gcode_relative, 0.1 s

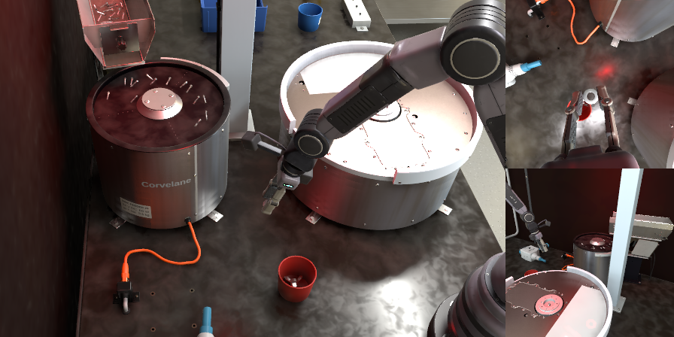R 436 121 218, 30 9 -95, 57 -82 11, 22. Camera 80 708 1017, 39 -57 -73, -79 -61 6

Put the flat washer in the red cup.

G91 G1 X-18.5 Y-0.4 Z-14.1 A-0.1 B0.4 C1.0 S15.9
